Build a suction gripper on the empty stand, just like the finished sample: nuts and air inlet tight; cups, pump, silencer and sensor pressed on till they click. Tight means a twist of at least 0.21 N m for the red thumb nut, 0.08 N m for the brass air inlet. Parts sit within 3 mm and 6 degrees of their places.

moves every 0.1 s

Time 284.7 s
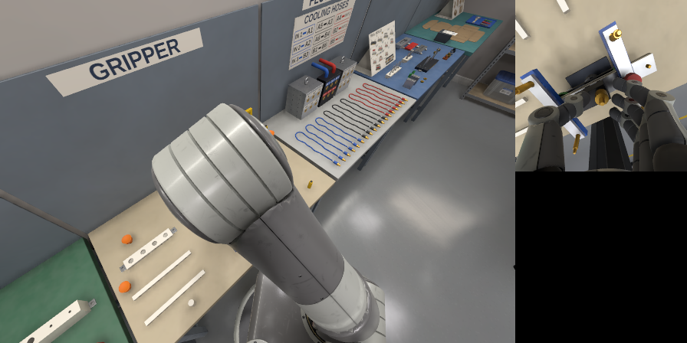C554 R483685341505600501597495523037t500469676i530528678m500529678r470527678e491539278

R500486500
R500479499r500501500
R501477499
R500483500
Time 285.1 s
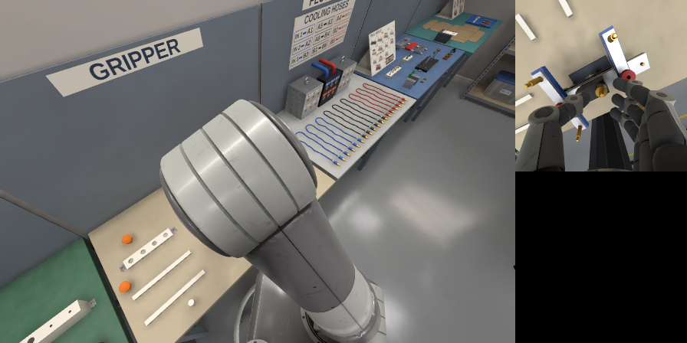C554 R483676340505600501597495523037t500469676i530528678m500529678r470529678e496536273

R500492501
hold
hold
hold
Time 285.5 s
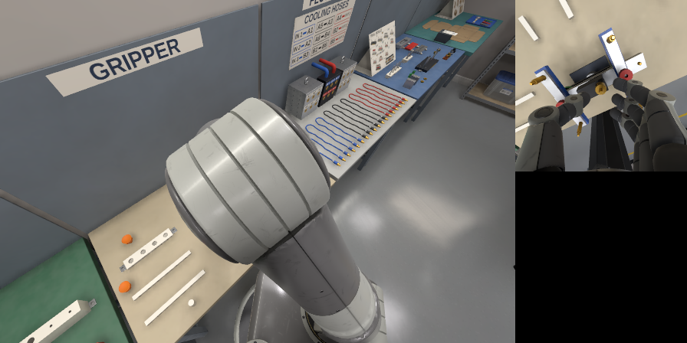C554 R483674341505600501597495523037t500469676i530528678m500529678r470529678e497535273

Rt500496502i500507502m500504502r500507502
Rt500482506i500525505m500520505r500527505
Rt500463506i500561498m500540504r500564497
Rt500450500i500574486m500550499r500578484
